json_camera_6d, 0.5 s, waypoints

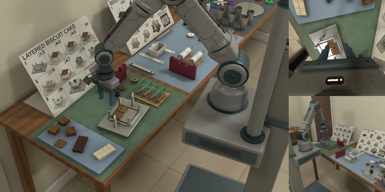R -154 14 1634, -1 77 64, -76 -42 49, 50. Base. Camera 1982, 1 -77 -64
{"arm": {"position": [-0.154, 0.014, 1.634], "rotation": [-0.649, 0.483, -0.588, -0.761, -0.425, 0.491], "gripper": 0.050}, "base": [0.000, 0.000, 0.000]}

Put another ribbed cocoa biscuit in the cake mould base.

{"arm": {"position": [-0.283, 0.082, 1.593], "rotation": [-0.939, 0.210, -0.273, -0.344, -0.603, 0.719], "gripper": 0.050}, "base": [0.000, 0.000, 0.000]}
